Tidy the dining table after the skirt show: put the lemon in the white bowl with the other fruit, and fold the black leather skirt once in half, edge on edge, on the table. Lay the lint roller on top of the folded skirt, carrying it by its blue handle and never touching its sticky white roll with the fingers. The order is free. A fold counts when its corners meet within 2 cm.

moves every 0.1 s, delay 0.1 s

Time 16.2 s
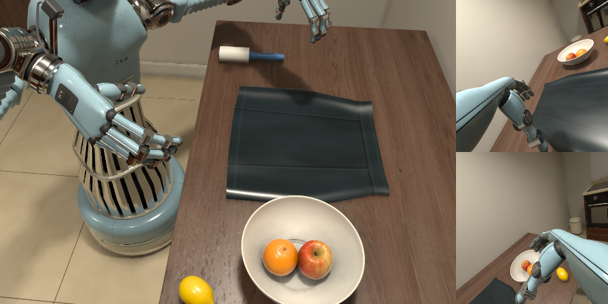C551 R467611357570552549551512415108t516523626i525655627m507655627r489656622l472656603e366637346 L543640468500600500436500577108t516477626i525345627m507345627r489344622l472344603e502651542

hold
R500500500501500500500
R502503500505501500500
R504509499512502500500e500501500
R507515498519503501500e498501500
R509519496527505501500e498502500 L499499500
R510524495534508502500e498503500
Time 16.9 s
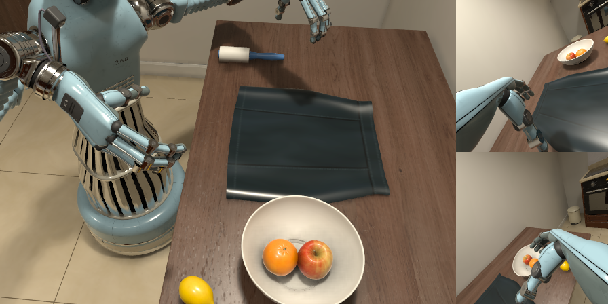C551 R469616356571540557547532418108t516523626i525655627m507655627r489656622l472656603e366638346 L543640468500600500436500577108t516477626i525345627m507345627r489344622l472344603e502651542

R510530494541511504500e498501501
R510533492546514505500e498502501
R510535490551518506500e498504500
R509538488554523508500e498504500
R506539485556526511500e497504501
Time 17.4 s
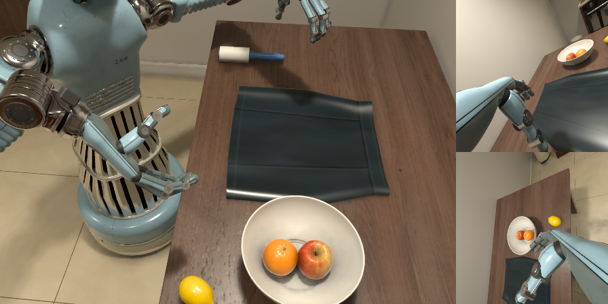C551 R476632352586496551525590465108t516523626i525655627m507655627r489656622l472656603e365640347 L543640468500600500436500577108t516477626i525345627m507345627r489344622l472344603e502651542

R503540483558529513500e497504501
R501541481558531514500e496505501
R499540479557532515500e496505501
R497538478555533516500e497503501
R495536477552532516500e497503501
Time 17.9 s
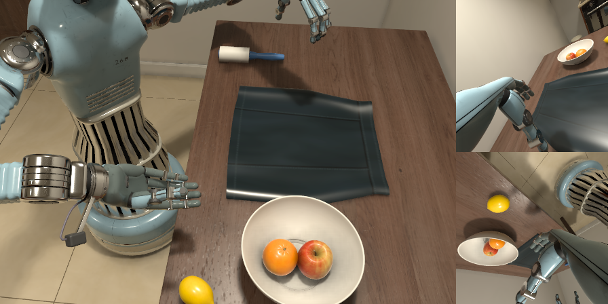C551 R478654338599498485511578562108t516523626i525655627m507655627r489656622l472656603e363643347 L543640468500600500436500577108t516477626i525345627m507345627r489344622l472344603e502651542

R493533477549531515500e497504501
R492530477544529513500e496504501
R492525479538526511500e496504501
R492521481532522510500e497502501
R492517484526518508500e498501500
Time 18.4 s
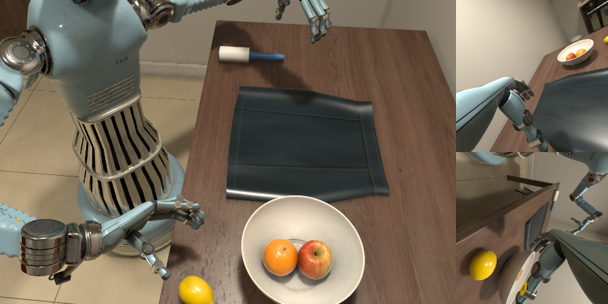C551 R473673325574550456544513589108t516523626i525655627m507655627r489656622l472656603e362645347 L543640468500600500436500577108t516477626i525345627m507345627r489344622l472344603e502651542

R494512488519513505500e499501500
R496508493512508503500
R498503497505504501500
hold
R500500500
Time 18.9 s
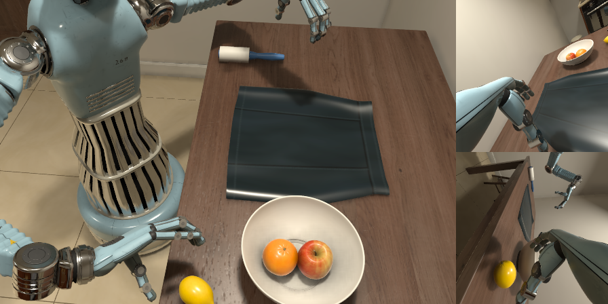C551 R470679320562567459559494580108t516523626i525655627m507655627r489656622l472656603e361645348 L543640468500600500436500577108t516477626i525345627m507345627r489344622l472344603e502651542

hold
hold
R507514496t500508501i500488500m500488500r500488500l500494503
R515529491500500501500t500510502l500491503
R517534489t500511500i500490500m500489500r500490500
R515529491i500496500m500496500r500496500l500496500
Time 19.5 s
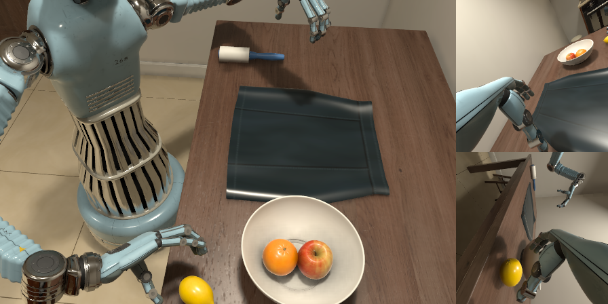C551 R474687317562567459559494580097t516531628i525644627m506644627r489645622l472648607e370651347 L543640468500600500436500577108t516477626i525345627m507345627r489344622l472344603e502651542

R512525493l500498500
R510520494t500503498
R505511497t500500501i500499500m500499500
Rt500501502i500497501m500498500
R499500500t500498499i500499500m500499500
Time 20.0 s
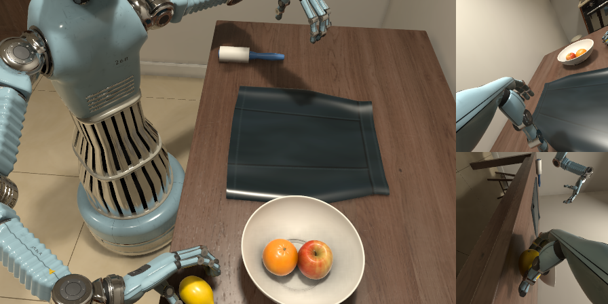C551 R480697314562567459559495580089t516535628i525641627m506641627r489642622l472645606e377656348 L543640468500600500436500577108t516477626i525345627m507345627r489344622l472344603e502651542

Rt500501498i500498500m500499500
Rt500502498i500496499m500495500r500495500l500496500
Rt500510501i500489500m500488500r500488500l500488500
Rt500512501i500488500m500488500r500488500l500489500
Rt500512501i500488500m500488500r500488500l500489499
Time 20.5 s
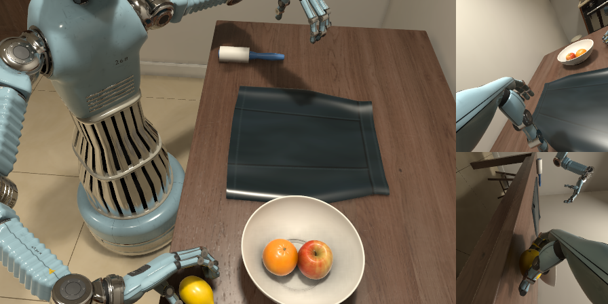C551 R479697314562567459559495580075t516540628i525632627m506632627r489633622l472636607e377656348 L543640468500600500436500577108t516477626i525345627m507345627r489344622l472344603e502651542

Rt500511500i500495500m500495500r500490500l500490499
Rt500504500i500495500m500495500r500495500l500496500
Rt500502500i500498500m500499500r500496500l500496500
Rt500507501i500493500m500496500
Rt500514500i499489499m500493499
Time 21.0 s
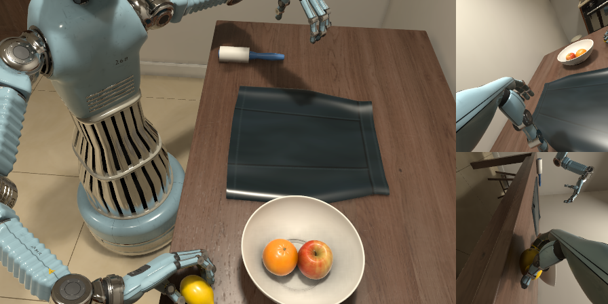C551 R479697314562567459559495580063t516548628i525626627m506627628r489622622l472625606e377656348 L543640468500600500436500577108t516477626i525345627m507345627r489344622l472344603e502651542

Rt500516500i499487499m500492499r500499500
Rr500499500l500499500
Rt501514499i499487499m500491499r500498500l500498500
hold
Ri499486499
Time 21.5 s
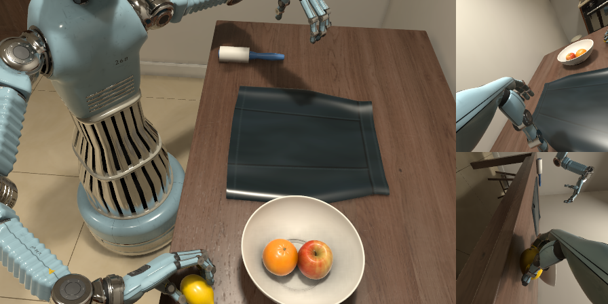C551 R479697314562567459559495580055t516554628i525625627m506627628r489621622l472622606e377656348 L543640468500600500436500577108t516477626i525345627m507345627r489344622l472344603e502651542

Rt501513499m500490499r500497500l500498500
R501497501500501500500
R504484501501503499500
R507469500503506499500i499486499r500497500
R509456500504508498500
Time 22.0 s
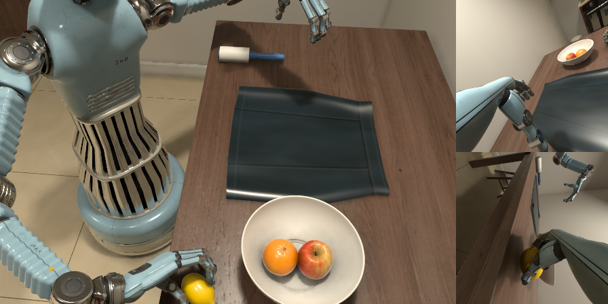C551 R481693314561567457562493578054t517554628i525625627m506626628r489620623l472620606e375653347 L543640468500600500436500577108t516477626i525345627m507345627r489344622l472344603e502651542

R512451501505509498500
R516451502506510498500
R521455502507512498500
R527465502508514497500i499486499
R532475502508515496500
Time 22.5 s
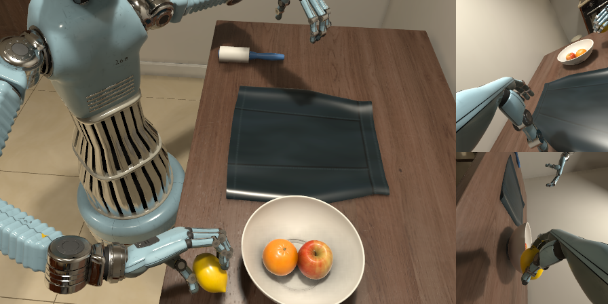C551 R490668314553571454576483562054t517554628i525624628m506626628r489619623l472620606e375641346 L543640468500600500436500577108t516477626i525345627m507345627r489344622l472344603e502651542

R535486502508515497500
R536494502508515497500
R537498502508516497500
R537500503508516497500
R538499503507515497500t500514500
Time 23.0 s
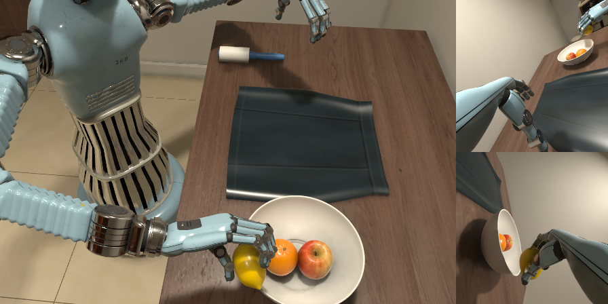C551 R509664315543576452590471533054t517554628i524624628m506626628r489619623l472620606e388631346 L543640468500600500436500577108t516477626i525345627m507345627r489344622l472344603e502651542

R538500502507515497500
R537503502508516497500t500513499
R534508500507515498500
R526521498504512498500
R517534499502508499500
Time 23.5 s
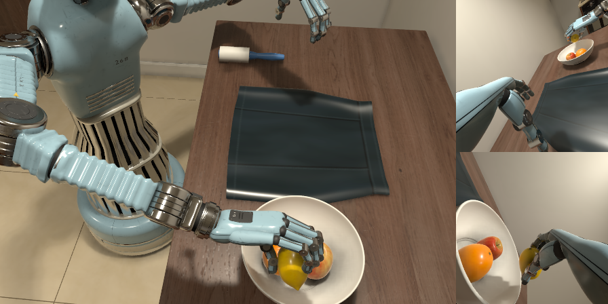C551 R529667316533582453593464503054t517555628i524624628m506626628r489619623l472620606e413617356 L543640469500600500436500577108t516477626i525345627m507345627r489344622l472344603e502651542

R507539500
R502536500
R500530500
R499523500
R499513501
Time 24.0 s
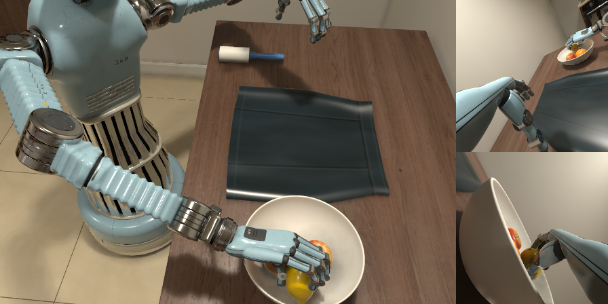C551 R532686316531582453593464498054t517555628i524624628m506626628r489619623l472620606e417631357 L543640468500600500436500577108t516477626i525345627m507345627r489344622l472344603e502651542

hold
hold
hold
R499502499
R499504499
R500506499
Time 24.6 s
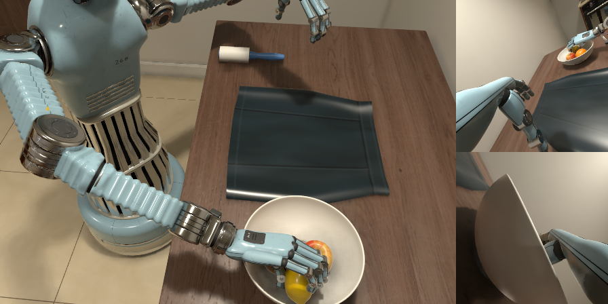C551 R532688316531582452593463498053t516555628i524624628m506626628r489619622l472620606e417632357 L543640468500600500436500577108t516477626i525345627m507345627r489344622l472344603e502651542

R500508499
R499509499501501500500
R500500499500500500500
R499499499
R499500499501500500500
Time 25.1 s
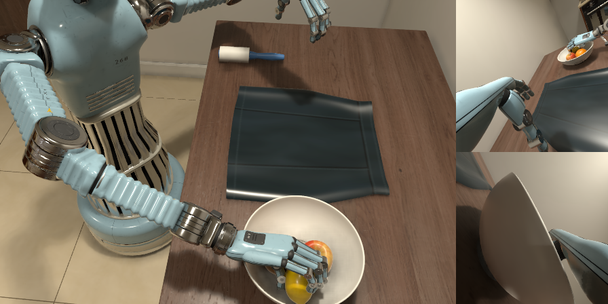C551 R532688316532581451593463499053t516555628i524624628m506626628r489620622l472620606e418633357 L543640468500600500436500577108t516477626i525345627m507345627r489344622l472344603e502651542

hold
hold
hold
R500500500500500500500
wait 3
R499500499
Rt500511499i500488499m500492499r500499500l500501500
Rt500502500i500496500m500498500r500505500l500506501
R500501499t500493500i500505500m500505500r500512500l500510500
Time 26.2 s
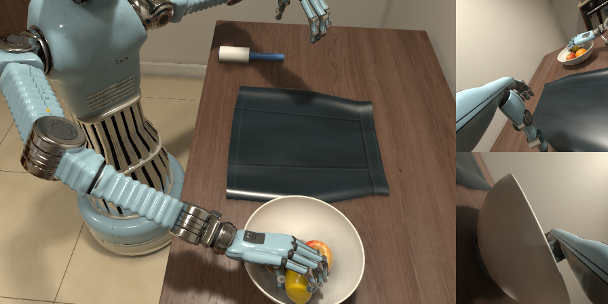C551 R532688316532581451593463499054t516555628i525624628m507626628r489620622l472621606e417633357 L543640468500600500436500577108t516477626i525345627m507345627r489344622l472344603e502651542

Rt500491499i500508499m500506499r500513500l500514500
Rt500492499i500508499m500506499
hold
R500499501t500498500i500501500m500501500
hold
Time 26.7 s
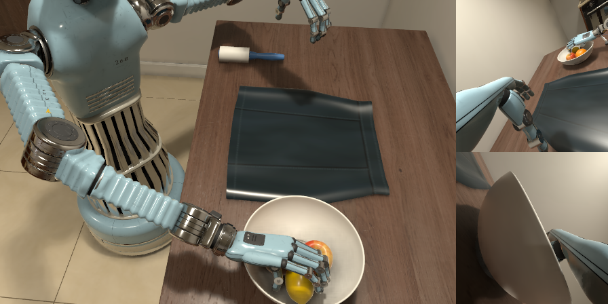C551 R532688316532581451593463499072t516545628i525634627m507634627r489634622l472636607e417633357 L543640468500600500436500577108t516477626i525345627m507345627r489344622l472344603e502651542

hold
hold
hold
R499483499501501500500 L505504490500502499500t500495500i500506500m500506500r500506500l500503503
R499466499 L510508480500504498500t500491502i500512500m500512500r500512500l500509503
R499453499501500500500 L514510473501506498500t500490501i500512500m500512500r500512500
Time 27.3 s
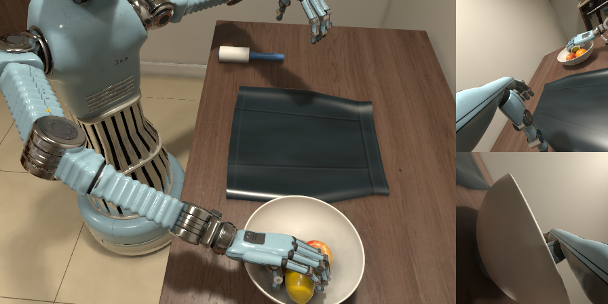C551 R532683316532582452593463498072t516545628i525633627m507633627r489634622l472636606e417627357 L545641465501600500438500578108t516474627i525349628m507349627r489348622l472347605e503650541

R498451502501498500500 L516512469501507497500t500490500i500512500m500512500r500512500l500512500
R494456510500493498500 L517513467500507497500t500488500i500512500m500512500r500512500l500511499
R491467520499487496500 L517513467499507497500i500512500m500512500r500512500l500511499
R489483524499484495500 L517513467500507496500i500512500m500512500r500512500l500511499
R488497525499483494500 L517512467500508496500t500495499i500512500m500512500r500512500l500512500
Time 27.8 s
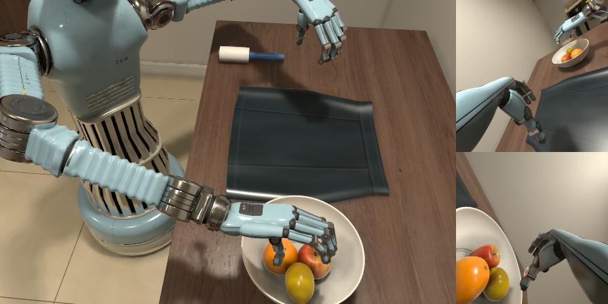C551 R530661322541580456591459510072t516545628i525633627m507633627r489634622l472636606e405621352 L554648448505600502449501586074t516459628i525370627m506369627r489369622l472366606e508643536

R487503525499483494500 L517513466499508497500t500492500i500505500m500505500r500505500l500505500
R486503524499483494500e478567494 L517514466499507497500t500489500i500504500m500504500r500504500l500504500
R486504525498482494500e485564501 L517515467500507496500t500489500m500502500
R485508523498482495500 L517516467500507496500t500501500m500501500
R487508525498482497500 L517515469499506496500t500497500i500505500m500503500
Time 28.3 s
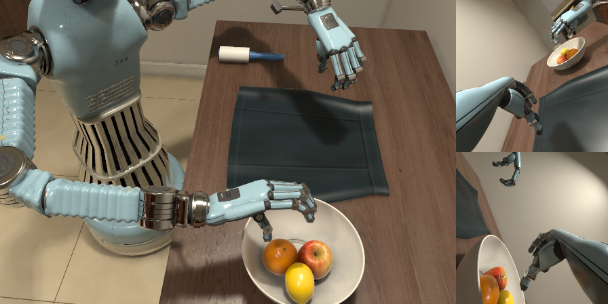C551 R523662337561574470578452540072t516545628i525633627m507633627r489634622l472636606e394651349 L563656430510599503462501593051t516447628i525379627m506379627r489378622l472376606e514631526

R488509525498482499500e500515504 L517515472499506496500t500496499i500501500m500501500e515512475
R489511525498482501500e505514505 L517516471499506496500t500496500i500499500e518532469
R490513525497482503500 L517518467500507496500t500499500i500498500e517534463
R490517525496482505500 L516519466500507496500t500498500e514527462
R491515525495483506500 L516519467500507496500
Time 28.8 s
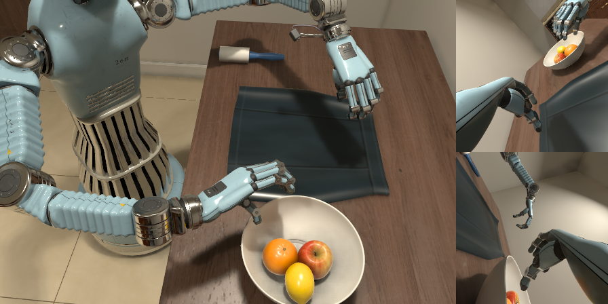C551 R518668352567573488560456567072t516545628i525633627m507633627r489634622l472636606e397657351 L573665413516599501474503597048t516444628i525380627m506380627r489379622l472376606e523642509

R491517524495484508500 L516520469500507496500
R492518523494484509500 L516520468500507496500
R492517523494484509500 L516520468501507496500
R492517523493485510500 L516520469501507496500
R492517523493485510500 L515520470500506496500
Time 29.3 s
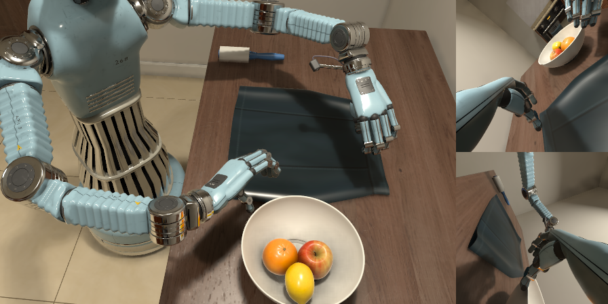C551 R513677365558582498542472587072t516545628i525633627m507633627r489634622l472636606e405653353 L583676396522598500488502599046t516442628i525380627m506380627r489379622l472376606e526650486

R492516523494485509500 L514519471500506496500
R493514521495486508500 L513517473501505497500
R494513518495488507500 L511514476501505497500
R496508512496492505500 L507509484
L503504493500501498500
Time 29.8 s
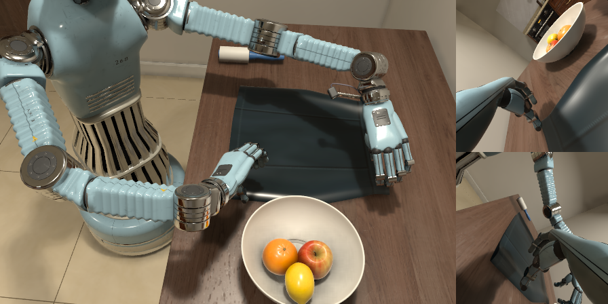C551 R508686377545589502521488597072t516545628i525633627m507633627r489634622l472636606e414650356 L590685381526596499499502600046t516442628i525380627m506380627r489379622l472376606e523649464

hold
hold
R500508501t500502500i500497500m500497500r500497500l500498500 L499508500
R499516501t500512500i500488500m500488500r500488500l500489500 L498516500
R499519501t500512500i500488500m500488500r500488500l500489500 L498519500
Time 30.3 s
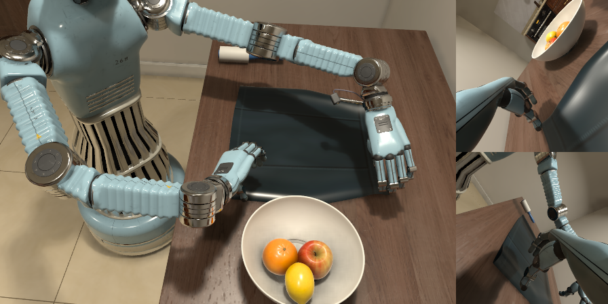C551 R508689377544590501520489597069t516546628i525631627m507631627r489632622l472634607e414651357 L590688381528596499499501600046t516442628i525380627m506380627r489379622l472376606e523651464

R499517501500500499500t500502500i500499500m500499500r500494500l500495500 L499517500
R499515501t500506500i499496500m500498500r500497500l500497500 L499515500
R500513500t500502500i500498500 L498515500
R500512500t500508500i500493500m500495500r500499500 L499513500
R499510501t500501499i500499500m500498500 L499510500
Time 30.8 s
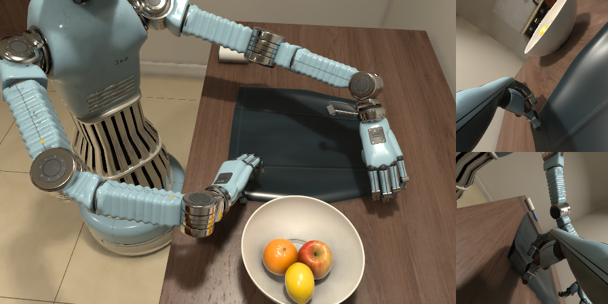C551 R508697377545590501520488597048t516557628i525621627m507622627r489621622l472624606e414656358 L590698381528596499499502600046t516442628i525380627m506380627r489379622l472376606e522655464

R499508500t500503500i500497500m500498500 L499508500
R500506500500499499500t500498500i500501500m500500501 L499506500
R500504501t500499500m500500501 L499504500
Rt500498500i500502500m500501500
hold
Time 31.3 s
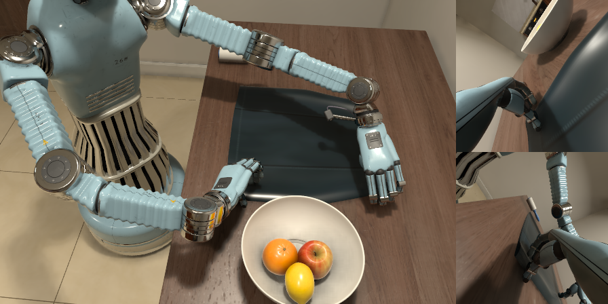C551 R508700378545589502519488597045t516558628i524619627m507621628r489621622l472624607e414657359 L589700380528596499499502600046t515442627i525380627m506380627r489379622l472376606e521656463

hold
R500502501t500509499i500495501m500490500r500490500l500490500 L500503502t501490499i500505500m500505500r500510500l500505500
R500503502 L500503503
R500503503t500504499i500495500m500495500r500495500l500496500 L500503504t501495499i500505500m500505500r500505500l500505500
R500503503t500503500i501495500m500497500r500498500l500498500 L500503504t501496499i500505500m500505500r500502500l500505500
R500503503t500502500i501495500 L501503503i500505500m500505500l500505500
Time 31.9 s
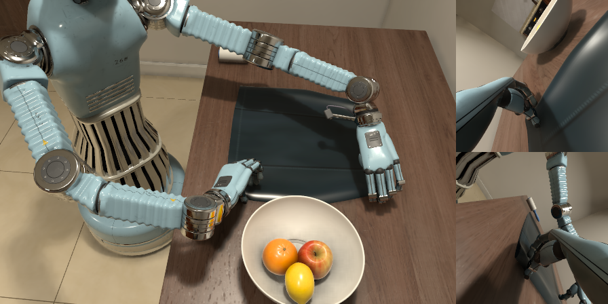C551 R508700379546589502519488597032t516565627i524615627m507612628r489613622l472615607e414657359 L589700382528596499499502600033t516435627i525385627m506385627r489387622l472382606e522657465

R500503503t501500500i500500501m500499500r500496500l500496500 L501503504t500497500i500502500m500501500r500504500l500505500
Rt501507499i500495500m500496499r500494500l500494500 Lt501492499i500505499m500502499r500504500l500505500
R499503500t501512498i500493500m500495499 Lt501488498i499508499m500503499
Rr500497500 Lt501491499i499506500r500502500
Rt500505499i500495500r500498500l500498500 Lt500496500r500503500l500502500
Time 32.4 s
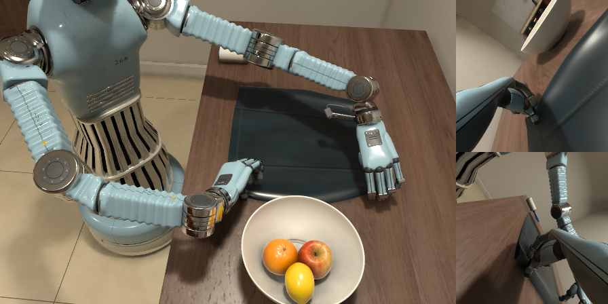C551 R508700380546589502519488597019t516573626i525610627m507607627r489606622l472609606e414657359 L590700383528596499499502600018t516425625i524391627m506391626r489392622l472390606e522657466

R500503500500500501500t500501501i500497500r500498500 Lt500500502i500501500l500502500
Rt501503501i500496500m500499500r500498500l500498500 L500502501499500500500t500498501i500503500m500501500l500502500
R500504501t501509498i499492499m500497499 L500503502496500501500t501492498i500507499m500503500r500501500
Rt502516492i499486498m500491499r500494500l500494500 L501504503493500501500t502485493i499514498m500509499r500503500l500503500
R499504502 L501504503491500501500r500506500l500506500
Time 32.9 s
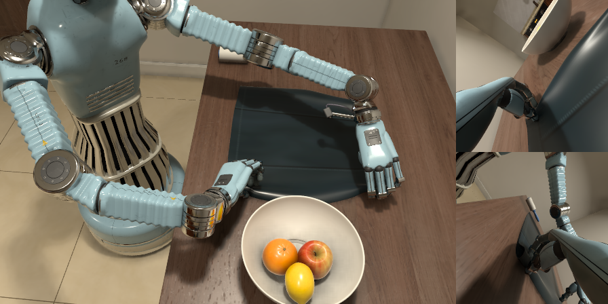C551 R508700380545589502520487597012t515577627i524606626m507604626r489604622l472606607e414657359 L589700383527596494499506600010t516420626i525393627m506394626r489395622l472392606e522659468

L501504504491500501500
R499504501t502508497i499492499m500497500r500498500 L501505504492500501500
R499505501l500499500 L500505504492500501500
R499505501t502509497i499492499m500497499r500499500 L500505504492500501500
R499505501m499496499 L501505503493500501500m500505499
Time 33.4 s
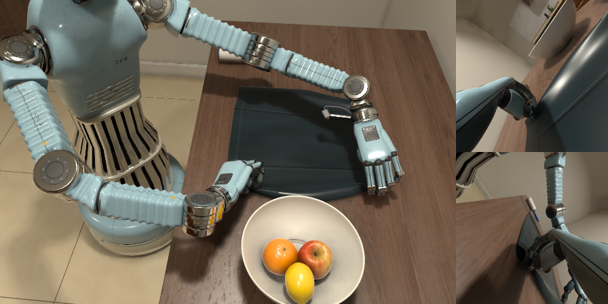C551 R508700380545589502520487597001t515583624i524601626m507599627r489598622l472601607e414657359 L589700383526594478499523597002t516416623i524398627m506396626r489400623l472398606e520665472

L501505502
hold
hold
R500495502498500501500 L500496502500499500500
R501483504497500501500 L500487503499499501500
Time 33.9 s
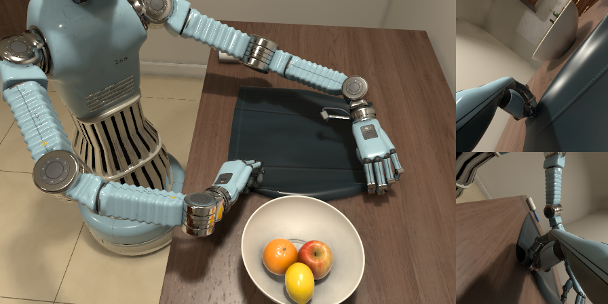C551 R508700381545589502520488597001t515583624i524601626m506599627r489598622l472600607e413657358 L590700384526593473499528596001t516415623i524398627m507396626r489400623l472398606e520667474

R502470510497499500500l500499500 L499477508497500501500t501494498i499507498r500501500l500501500e504495516
R502463515496499500500t502510496r500499500 L499470513496500500500t501495499i500506499m500503500
R503464523496499500500 L499471519496499500500t501497500i500504499m500502500
R503467530496499500500 L500472524496499501500t501495498i499506498m500503499r500501500
R504471535497500500500 L500476528496500501500t501493497i499507498m500504499l500501500
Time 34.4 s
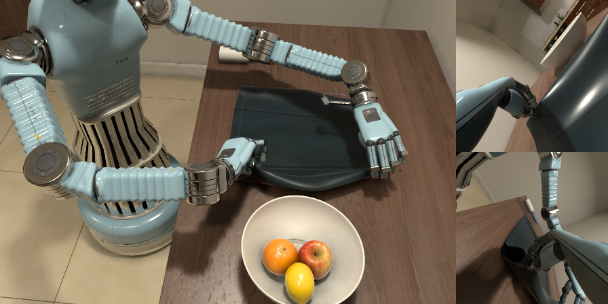C551 R510684389544590496519495598000t516583624i524600627m506600627r489597622l472600607e414646356 L589687390525592469497533594000t517414624i525399627m507399627r489401623l472399606e522665486

R504474538497500500500 L501479530497500500500i499508497
R504479540497499500500 L501483532497500500500
R504482541497499500500 L502485533497500501500t501493497
R504485543497499500500 L502489534497499501500
R504488544497499500500 L502491535497499501500
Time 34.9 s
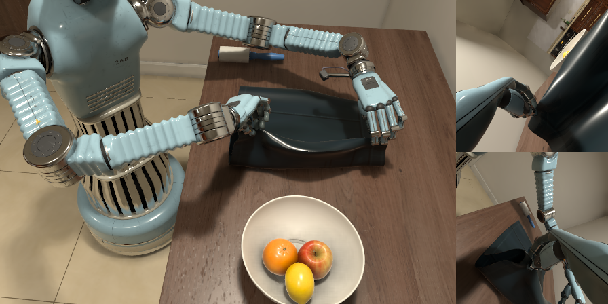C551 R513671410544589490518502598000t516583624i524600627m506600627r489597622l472600607e420635358 L590677407525590463496539592000t517414624i525400627m507401626r489402622l472399606e520664501

R503492545498499500500 L503493536497500500500t501491496i499510497m499504499r500503500l500502500
R503495545498500500500 L503496536497500500500
R503498545497500500500 L503499536498500501500t501491496m500504499l500502500e494498520
R503500545497499499500 L503501536498500501500m500503500
R503504545497499499500 L503503536497499500500r500501500l500501500
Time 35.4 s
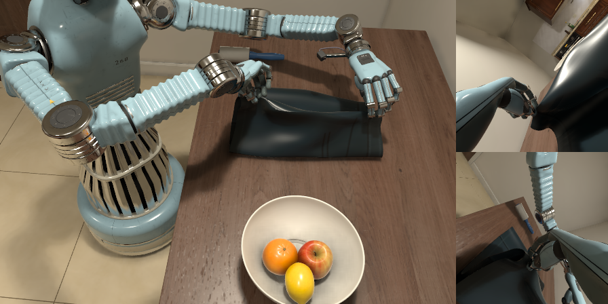C551 R515668435543589485517508598000t516583624i524600627m506600627r489597622l472600607e430627367 L592674427525588459495544590000t516412623i526400627m506403626r489405622l472401606e517664512

R503508544497499500500 L503507536497499500500t502492496i498510497m500502500l500501500
R502511544497499500500 L503510535498500501500i498511497
R502514543497499500500 L503512534498500501500t502492496r500501500l500501500
R502518540497499499500e520501527 L503516532497499501500
R502522538497500499500e518503527 L504520530497499500500m500502499l500501500
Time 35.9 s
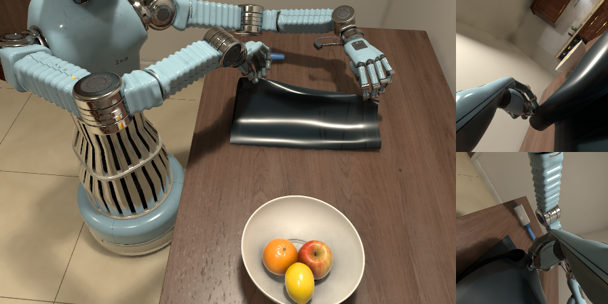C551 R517675459543588480516515598000t516583624i524600627m506600627r489597622l472600607e442623381 L594679446526585454494549587000t516411623i526401627m506405626r489406622l472403606e513668518

R501526532497500500500e516502526 L504522525497500500500t502492496
R500528526497499500500 L502523521497500501500
R500528519497499499500 L502523515497499501500m500502500
R499526513497500499500 L502522510498499500500
R499523507497500500500 L501520505498500500500
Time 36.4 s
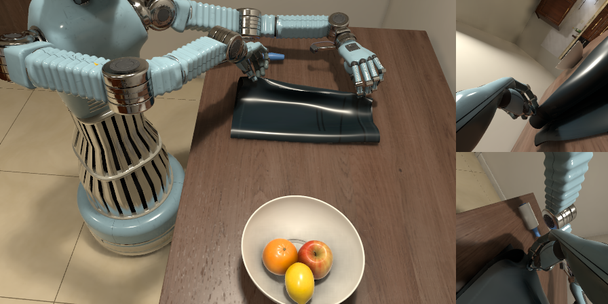C551 R517689474543586475515521597000t516583624i524600627m506600627r489597622l472600607e449625393 L596690458526582449493555583000t515411623i526401627m506404626r489406622l472403606e512671516

R499519504498499500500 L500516503t502495499i498508498m500502500
R499512501 L500510501t501499500i498506499m500501500
Lt501500500i498505499m499500500
Lr500501500l500501500
Lt501498499
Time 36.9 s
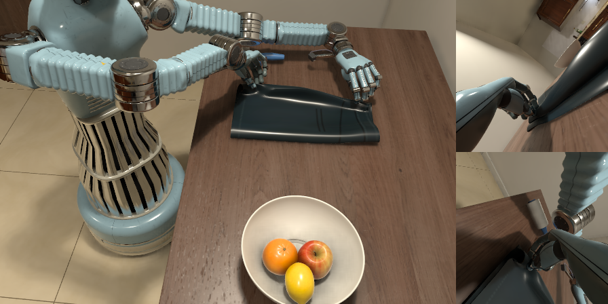C551 R517696475543586473514523596000t516583624i524600627m506600627r489597622l472600607e450628395 L596696459526581447493556583000t515414624i525401628m506405627r489406622l472403606e513672513

Lm501500500
hold
L500499501
L501500504
L502501506
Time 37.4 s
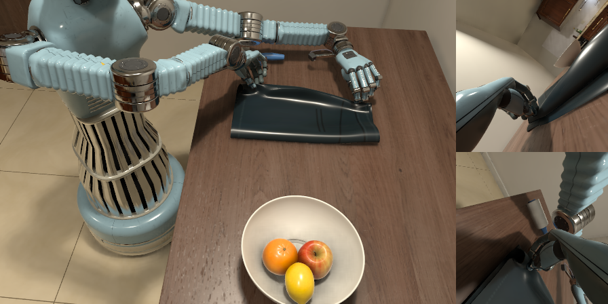C551 R517696475543586473514523596000t516583624i524600627m506600627r489597622l472600607e450628395 L596696459526581448493556583000t516413623i524404627m507404627r489407622l472404606e514671513

L503501506
L502500504
L500499502
Lt501497499i500503499
L500500500t501496499i500504499m500502500
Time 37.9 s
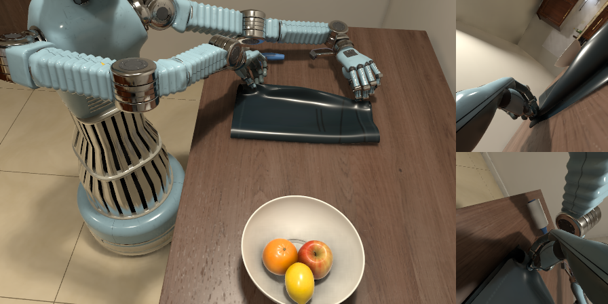C551 R517696475543586473514523596000t516583624i524600627m506600627r489597622l472600607e450628395 L597697462526581448493556583000t516413623i524404627m507404627r489407622l472404606e515669511

Lt501494497i499505498m500502499
Lt501491496i499508498m500505499r500502500l501502500
Lt502488494i498511497m499507498r500503500l501503500
Lt502488494i498512497m499508498
Lt502488494
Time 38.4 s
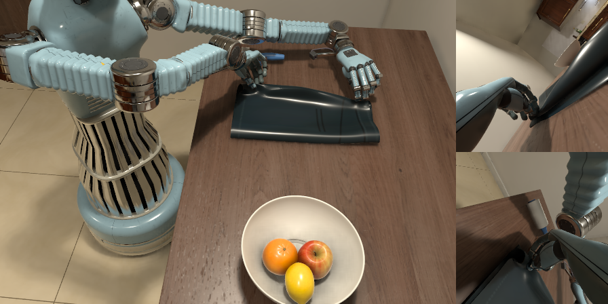C551 R517696475543586473514523596000t516583624i524600627m506600627r489597622l472600607e450628395 L597697462526581448493556583000t516410623i525405627m506405627r489409622l473406606e516669511

hold
Rt501506498i499496499m500498499r500503500l500502500 L499499500t502493497i499507498m500503499r500497501l499497501
R500499500t501494502i500506500m501508500r500512501l500512501 L499498501t500511504i501491501m501488501r500487502l499488502
R500498501501500500500t501482504i501518501m501519501r500521501l500517502 L500498502t499528506i501476502m501472501r500471502l497471502
R499498501t500477504i501521501m500517501r500523500l501518499 L500498502t499534505i501474501m500475501r500467499l500474500
R499498501501500500500i500516500m500515500l501514498 L500498501t500528501i498476499m499484500
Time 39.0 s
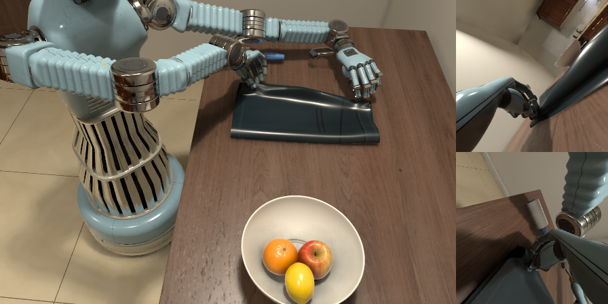C551 R517696475543586473514522596024t517572627i525613628m507613628r489613624l472614608e450628395 L597696462526581448493556583025t515429628i526389629m507386629r489388625l470386609e516668511

Rt500490500l500510498 L499497501i499486498m500490499r500489498l502487497
R500497502502500499500t500494500 L499496504t501508498i499493499m500493499
R501494505505500499500t500495499 L500493509t501509497i500499499r500498500
R501486508508500499500t500498498 L501481511t501501499
R500477510513500499500 L501466512
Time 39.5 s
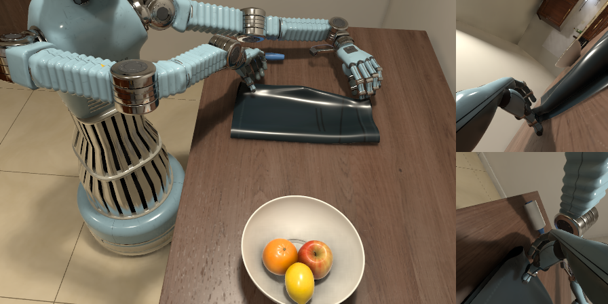C551 R518694477544587478515517598052t516555629i524623627m507623628r489624623l472626606e449630394 L598693465526581448493556583063t516451628i525372627m506372627r489371623l472368606e516666513

R499467507516500499500 L496458512501500499500
R498458499517501498500 L487456513501500497500
R495459485514503498500 L476461516502500494500
R491468468508505499500 L465470520503499491500
R487477456503506500500 L458477523503499490500e459508548
